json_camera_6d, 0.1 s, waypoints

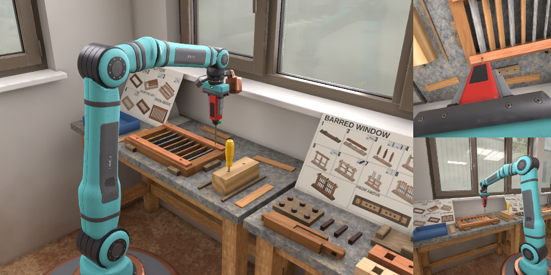R 38 -114 1681, 1 91 41, -71 -28 64, 42. Camera 797, -1 -91 -41
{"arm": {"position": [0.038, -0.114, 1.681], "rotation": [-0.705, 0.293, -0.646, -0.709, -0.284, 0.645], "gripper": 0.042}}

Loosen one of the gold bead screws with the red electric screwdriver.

{"arm": {"position": [0.033, -0.125, 1.682], "rotation": [-0.711, 0.298, -0.637, -0.703, -0.291, 0.649], "gripper": 0.032}}
